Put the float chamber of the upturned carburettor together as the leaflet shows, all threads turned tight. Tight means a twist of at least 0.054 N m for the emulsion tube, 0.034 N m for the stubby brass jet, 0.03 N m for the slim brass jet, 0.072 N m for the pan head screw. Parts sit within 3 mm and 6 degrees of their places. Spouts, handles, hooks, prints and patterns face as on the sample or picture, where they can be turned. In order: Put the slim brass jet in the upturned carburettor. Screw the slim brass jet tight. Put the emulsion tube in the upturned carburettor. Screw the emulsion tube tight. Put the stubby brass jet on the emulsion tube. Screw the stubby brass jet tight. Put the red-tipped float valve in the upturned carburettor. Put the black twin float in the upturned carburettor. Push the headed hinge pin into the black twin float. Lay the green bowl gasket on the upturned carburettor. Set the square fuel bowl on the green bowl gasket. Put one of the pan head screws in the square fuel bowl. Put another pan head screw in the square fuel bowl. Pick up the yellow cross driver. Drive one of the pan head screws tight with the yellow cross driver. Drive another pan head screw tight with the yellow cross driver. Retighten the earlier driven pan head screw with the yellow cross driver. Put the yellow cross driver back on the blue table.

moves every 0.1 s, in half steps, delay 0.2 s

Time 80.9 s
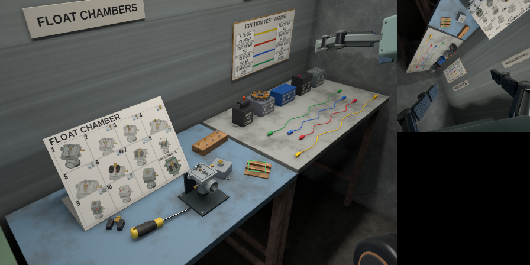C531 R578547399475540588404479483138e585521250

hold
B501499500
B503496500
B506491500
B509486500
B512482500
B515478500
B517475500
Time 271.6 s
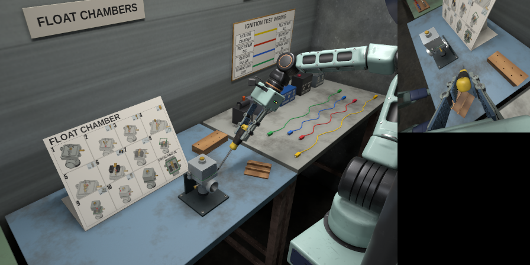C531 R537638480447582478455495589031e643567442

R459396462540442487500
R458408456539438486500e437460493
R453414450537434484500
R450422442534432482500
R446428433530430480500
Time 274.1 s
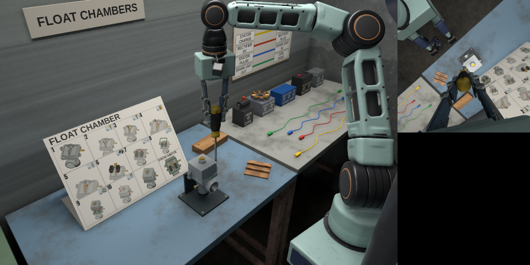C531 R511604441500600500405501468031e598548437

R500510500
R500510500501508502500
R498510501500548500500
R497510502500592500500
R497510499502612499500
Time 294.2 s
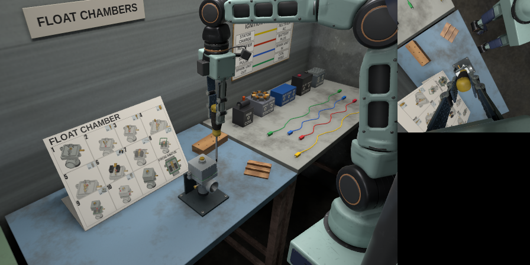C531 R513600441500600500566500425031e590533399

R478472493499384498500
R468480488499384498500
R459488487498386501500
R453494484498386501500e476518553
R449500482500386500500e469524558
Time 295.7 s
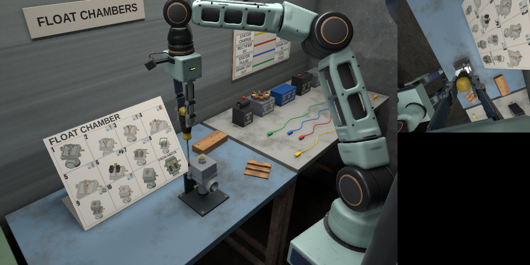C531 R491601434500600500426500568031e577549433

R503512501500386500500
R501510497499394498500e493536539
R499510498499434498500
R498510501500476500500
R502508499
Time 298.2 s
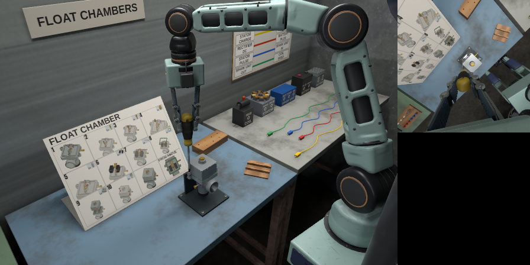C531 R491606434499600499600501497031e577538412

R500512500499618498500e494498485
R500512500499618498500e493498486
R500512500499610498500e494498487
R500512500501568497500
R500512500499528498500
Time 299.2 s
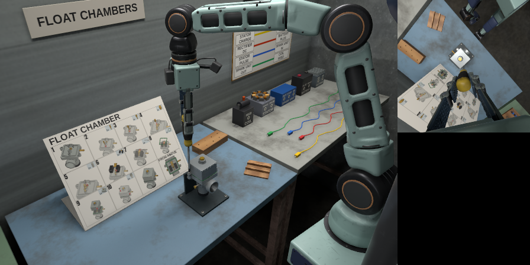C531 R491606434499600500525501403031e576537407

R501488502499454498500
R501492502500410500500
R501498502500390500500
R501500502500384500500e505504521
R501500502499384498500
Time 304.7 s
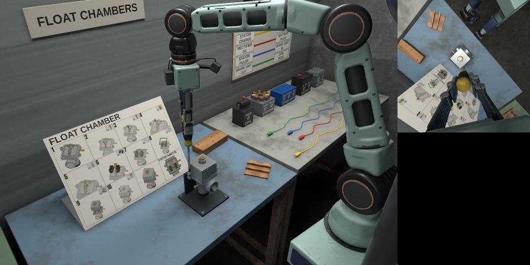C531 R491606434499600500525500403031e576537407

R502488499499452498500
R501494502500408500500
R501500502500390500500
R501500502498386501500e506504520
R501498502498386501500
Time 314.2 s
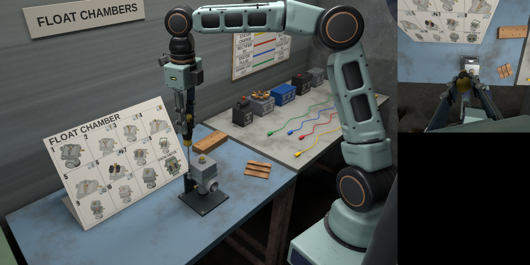C531 R491606434500600500567501574031e578540417

R502508499501618497500e494492477
R502508499501618497500e495494479
R502508499501618497500e496496481
R502508499501618497500
R502508499501618497500
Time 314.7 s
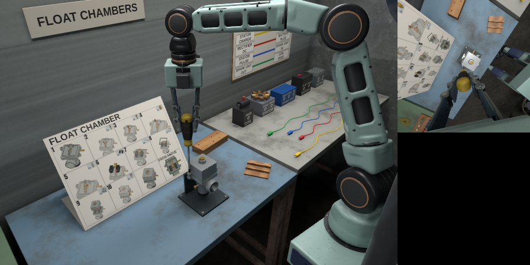C531 R491606434499600499597501475031e577538411

R500508500499618498500
R500508500499610498500
R500508500501570497500
R502508499501526497500
R503508501499506498500
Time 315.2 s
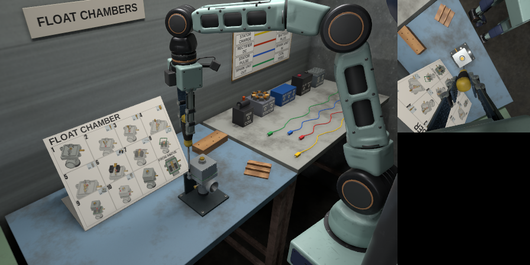C531 R491606434499600500530500405031e575537407

hold
R500506500
R500498500
R500490500499494498500
R503488501499452498500
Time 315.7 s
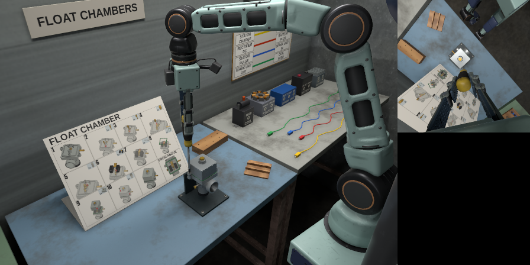C531 R491606434499600500525501403031e575537406

R501494502500408500500e504504517
R501500502500390500500
R501500502498386501500
R500500500498386501500
R501500502500386500500
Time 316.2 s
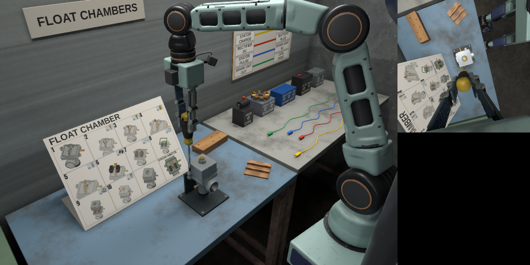C531 R492605434500600500580500440031e576538410

R501500502500384500500e503508525
R498500501499386498500
R499500503499386498500
R498500501500386500500
R500498500498384501500e505508528
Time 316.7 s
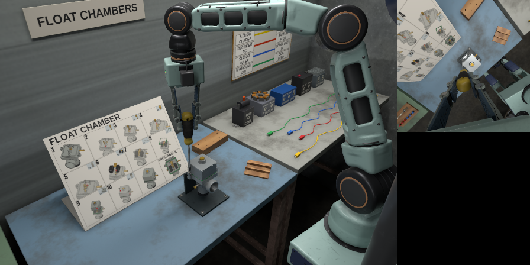C531 R491605434501600499590500543031e577540416

R500500500498384501500
R498500501500386500500
R497500499500386500500e499518534
R499500498499386498500
R498500501499384498500
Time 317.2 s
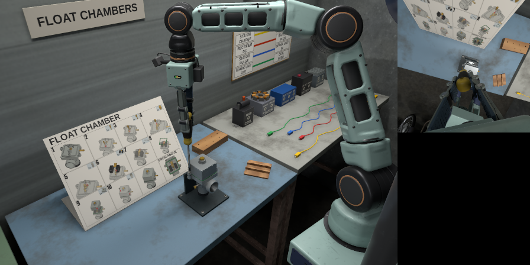C531 R491604434500600500504500600031e578543423

R499500498500384500500e500522539
R499500498498386501500
R500500500497386499500
R499500498500386500500e496530539
R499500498500384500500
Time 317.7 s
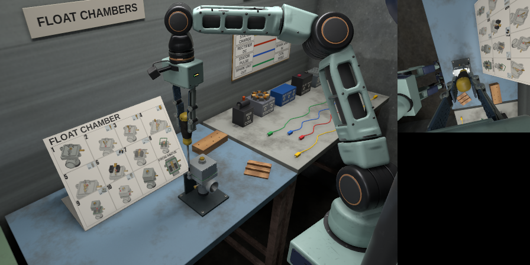C531 R491605434500600500414500550031e577549434

R502502499500394500500
R499506498500434500500
R500508500500478500500
R500510500
R501510502500508500500
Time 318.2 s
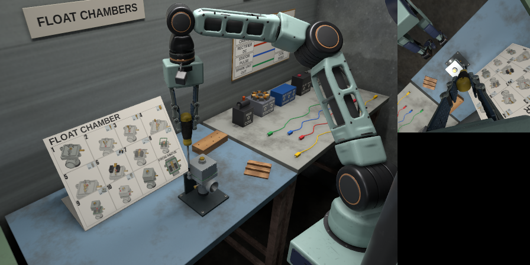C531 R491605434500600501405500469031e576555441

R500506500500548500500
R499508503500592500500e506478477
R498508501500612500500e506476469
R499508503500616500500e504472463
R501508502502616499500e503472459
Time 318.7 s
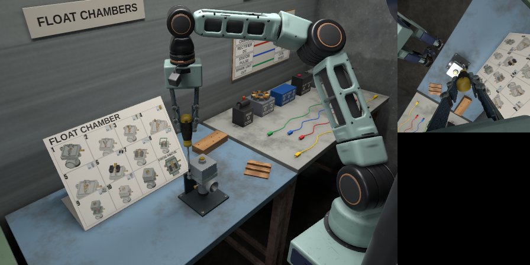C531 R491606434500600501401500514031e577551436

R500508500502616499500e502474460
R501508502502618499500e500476461
R501508502502616499500e498478462
R501508502502618499500e498480462
R501508502501618497500e497482463
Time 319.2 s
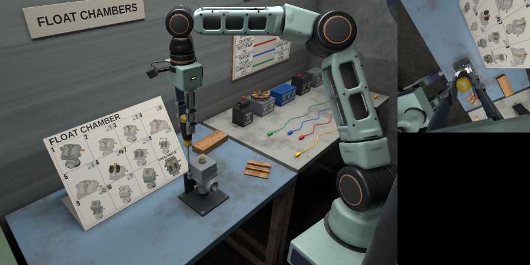C531 R491606434500600500466500594031e578544426

R501508502501618497500e496484466
R503508501502616499500e496486469
R502508499502616499500e497490471
R502508499501616497500e495492475
R500508500501618497500e493492476
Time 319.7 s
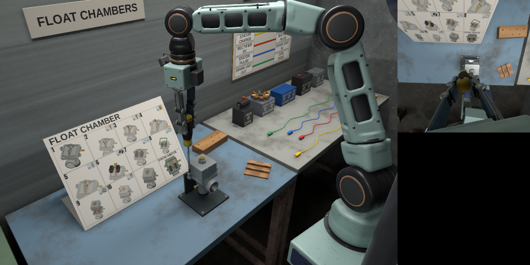C531 R491606434499600499567501574031e578540417

R502508499501618497500e494492477
R502508499501618497500e495494479
R502508499501618497500e495494482
R502508499501618497500e496496483
R502508499501618497500
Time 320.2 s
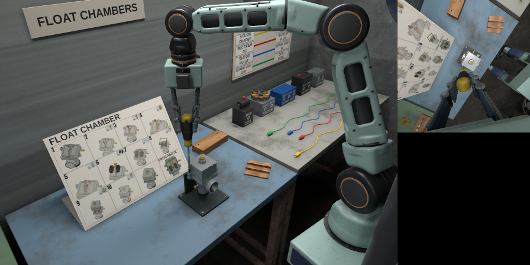C531 R491606434499600499597501475031e577538411

R500508500499618498500
R500506500499608498500
R500506500501568497500
R502506499501526497500
hold
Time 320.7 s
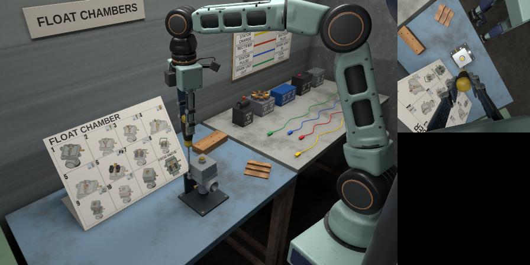C531 R491606434499600500530500405031e575537407

hold
R500498500
R500490500499494498500
R503488501499452498500
R501494502500408500500
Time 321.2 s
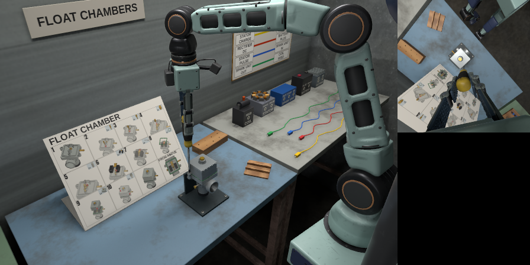C531 R491606434499600500525500403031e575537407

R499500503500390500500e505504518
R500500500498386501500
R501498502498384501500
R500500500499384498500
R500500500499386498500e501508523
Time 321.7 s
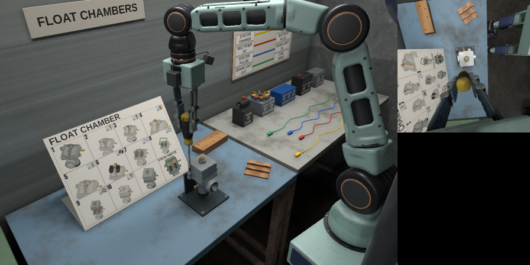C531 R492605434499600499591500459031e576538411

R499500503500386500500
R501500502498384501500
R500500500500384500500e504510527
R498500501500386500500
R498500501499386498500
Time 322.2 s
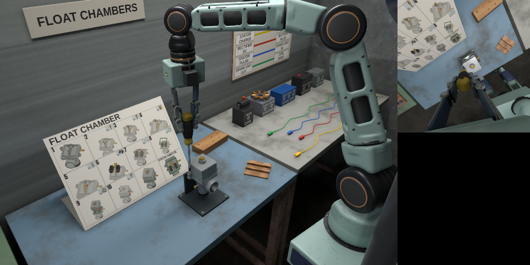C531 R492605434500600500578500562031e577540417

R498500501499384498500
R498500501500384500500e504516534
R500500500498386501500
R499500498497384499500
R499500498499386498500e498522540
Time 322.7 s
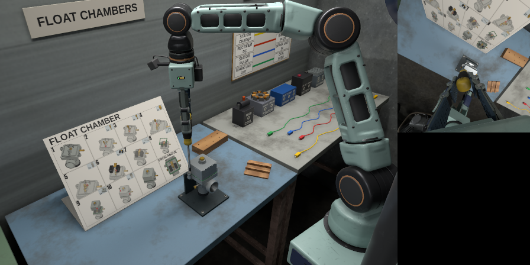C531 R491605434501600501481500598031e578544425

R497500499500386500500
R499500498498384501500
R501500497498386501500e497530538
R501500497500384500500
R500502500500392500500
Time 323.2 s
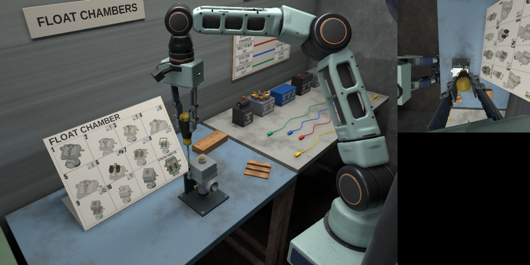C531 R491605434500600500404500529031e577551436

R500506500500434500500
R500510500500478500500
R500510500
R500508500500508500500
R500508500500544500500e502492492
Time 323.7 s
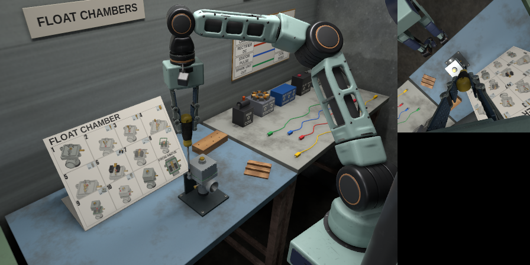C531 R491606434500600501406500467031e577555441

R498508501500586500500e502482479
R498508501500606500500e505474468
R499508503500610500500e505472465
R499510503500610500500e504472463
R499510503500602500500e501476466
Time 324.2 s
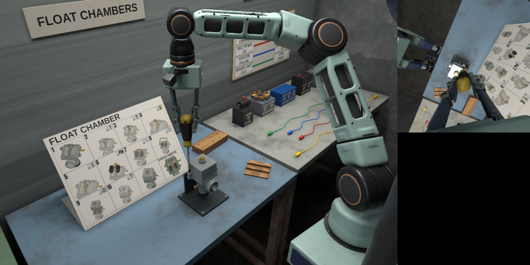C531 R491606434500600501404500529031e578550434

R498510501502566499500
hold
hold
R499510503500504500500
hold
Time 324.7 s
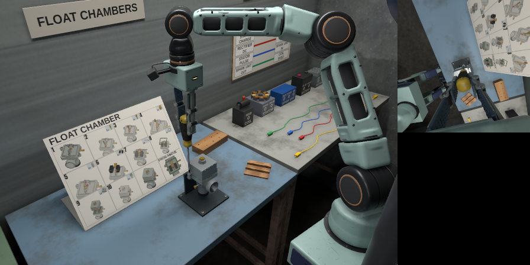C531 R491606434500600500436500577031e578546429

hold
R501510502500510500500
R501510502500520500500
R499510503500524500500
R498510501501526497500
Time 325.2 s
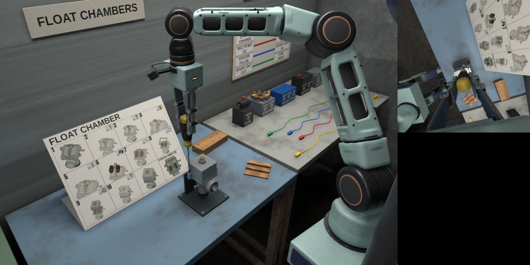C531 R491606434500600500440500580031e578546429

R498510501502526499500
R501510502502524499500
R501510502500524500500
R499510503500526500500
R499510503502526499500
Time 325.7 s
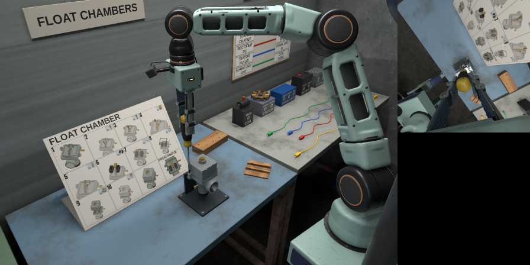C531 R491606434500600500458500591031e578544426

R498510501501526497500
R499510503500526500500
R501510502500526500500
R501510502502526499500
R499510503502526499500e499500498
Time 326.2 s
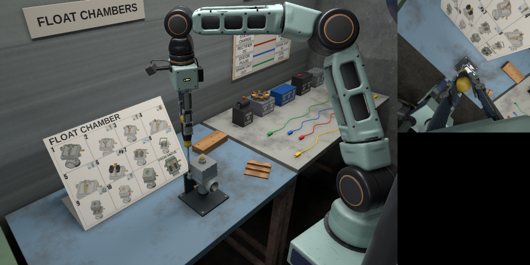C531 R491606434500600500479500598031e578543424

R499510503502526499500e498500501
R499510503499526498500
R501510502500526500500
R501510502502526499500
R501510502502526499500
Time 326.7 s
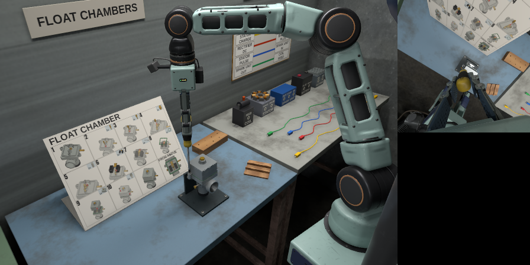C531 R491606434500600500501500600031e578543423

R499510503501526497500
R499510503501526497500
R501510502502526499500
R501510502502526499500
R501510502502526499500
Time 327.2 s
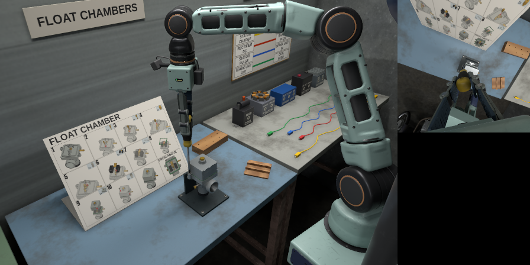C531 R491606434500600500522500598031e578542421

R499510503501526497500
R501510502501526497500
R502510503500526500500
R502510503500526500500
R501510502501528497500
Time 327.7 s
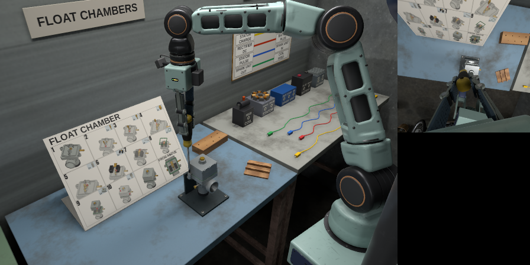C531 R491606434500600500542500591031e578541419

R500510500501528497500
R501510502501526497500
R501510502501526497500
R501510502501526497500
R501510502502526499500
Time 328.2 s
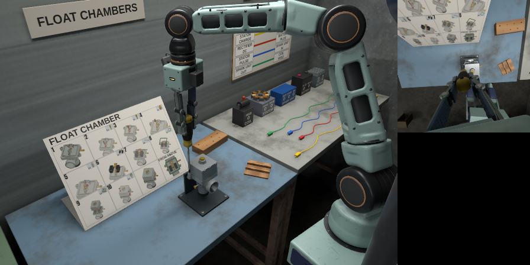C531 R491606434500600500561500579031e577540417

R501510502502528499500
R501510502499528498500
R501510502499526498500
R501510502501526497500
R501510502501528497500e499502503
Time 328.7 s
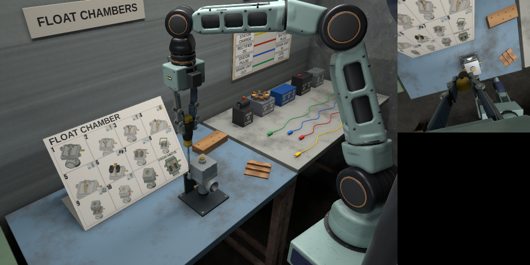C531 R491606434500600499577501564031e577539415

R501510502501526497500
R502510503499520498500
R501510502499516498500
R501510502501514497500
R501510502501512497500
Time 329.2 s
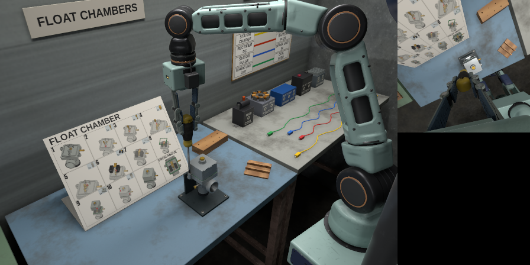C531 R491606434499600499587501549031e577539415

R501510502501510497500
R501510502499512498500
R501510502499512498500
R501510502501512497500
R501510502501512497500
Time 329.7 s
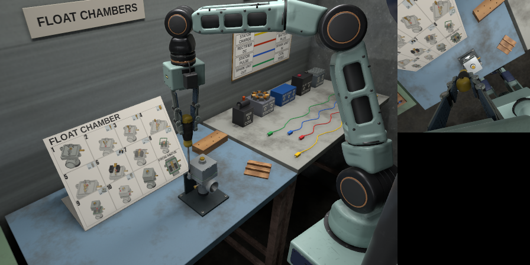C531 R491606434500600499591501543031e577539415

R501510502499512498500
R503510501500512500500
R503510501502512499500
R501510502501518497500
R501510502501524497500
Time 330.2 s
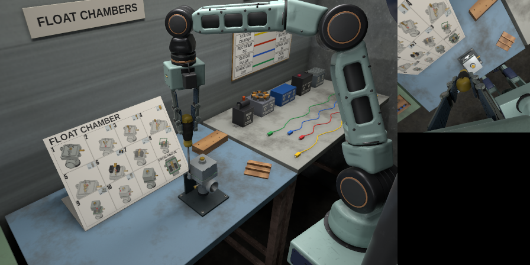C531 R492606434499600500593501536031e577539414

R501510502501528497500
R501510502501528497500
R501510502499528498500
R501510502499528498500
R501510502501528497500
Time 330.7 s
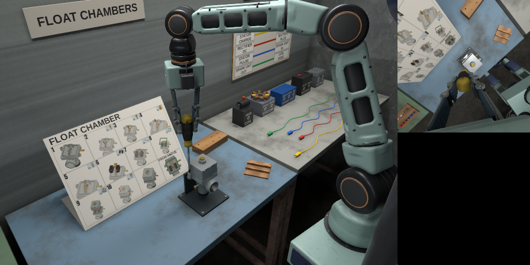C531 R491606434499600500598501518031e577539413

R501510502501528497500
R503510501499528498500
R503510501499528498500
R503510501501530497500
R500510500501528497500
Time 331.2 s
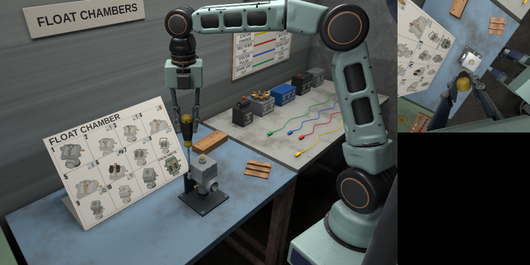C531 R491606434499600499600501496031e577538411

R501510502501522497500
R501510502499518498500
R501510502499514498500
R501510502499514498500
R501510502499514498500
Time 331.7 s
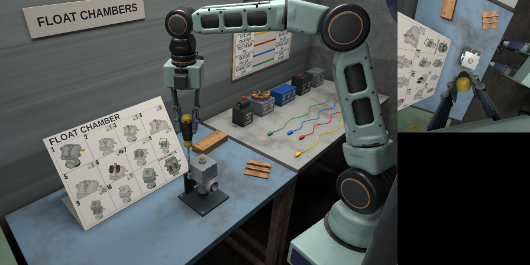C531 R491606434499600500598501481031e577538411

R501510502499514498500
R501510502501514497500
R501510502501514497500
R501510502499514498500
R503510501499514498500
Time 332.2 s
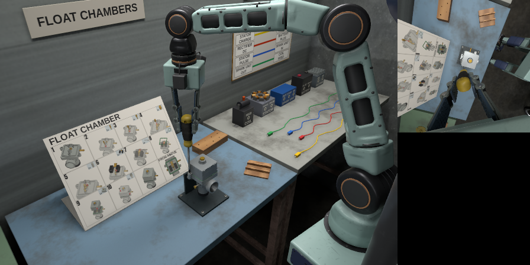C531 R491606434499600500596501474031e576538410

R503510501501514497500
R501510502501514497500
R501510502499520498500
R501510502499526498500
R500510500501528497500
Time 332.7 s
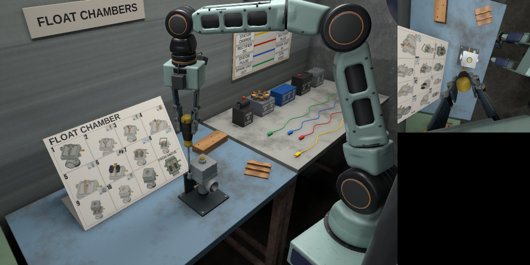C531 R491606434499600500594501466031e576538410

R500510500501530497500
R501510502499530498500
R503510501499530498500
R503510501499530498500
R501510502499528498500
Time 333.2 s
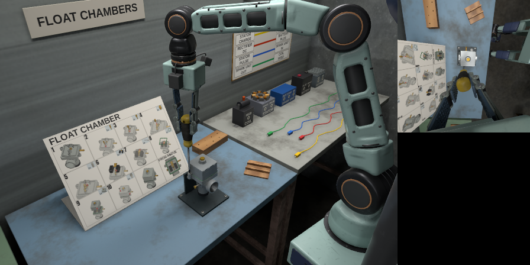C531 R491606434499600500585501447031e576537409

R498500501500500500500
hold
hold
hold
hold
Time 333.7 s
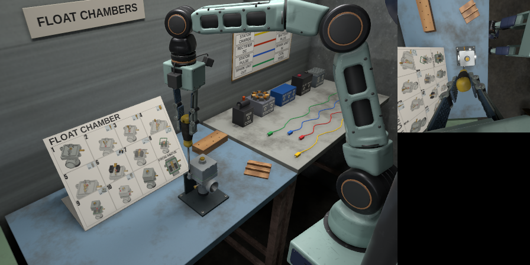C531 R491606434499600500582501442031e576537408

R500502500500504500500
R500506500500516500500
R501510502500526500500
R501510502500522500500
hold
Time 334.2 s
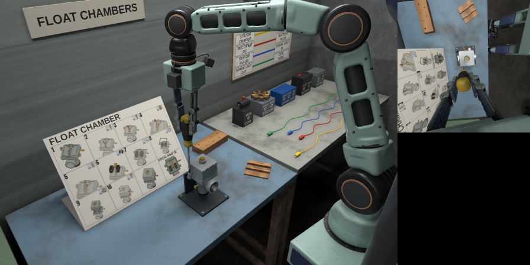C531 R491606434499600500578501437031e576537408

hold
R500510500499516498500
R500510500499526498500
R500510500499530498500
R501510502499530498500
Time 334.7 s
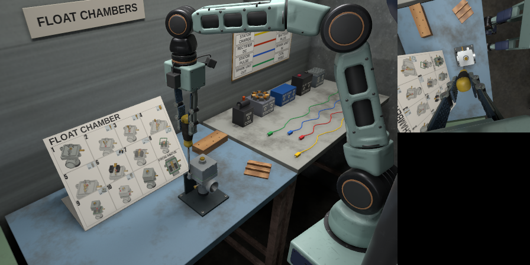C531 R491606434499600500571501429031e576537408

R501510502499530498500
R501510502499530498500
R500510500499530498500
R500510500499530498500
R501510502499530498500
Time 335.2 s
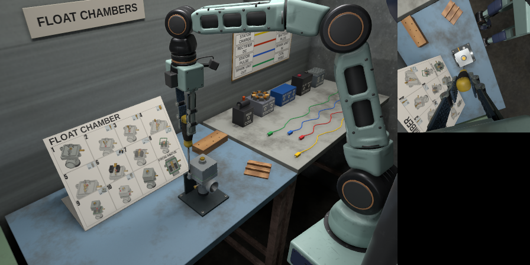C531 R491606434499600500554501416031e575537407

R501510502499528498500
R501510502499524498500
R500510500499518498500
R500510500500516500500
R501510502500514500500
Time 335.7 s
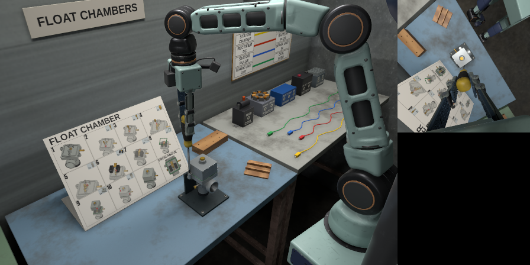C531 R491606434499600500538501407031e575537406

R501510502499514498500
R501510502499516498500
R501510502499516498500
R501510502499516498500
R501510502499516498500
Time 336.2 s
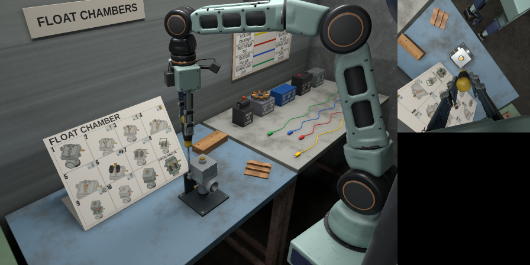C531 R491606434499600500532501405031e575537406

R501510502499516498500
R498500501500498500500
hold
hold
hold
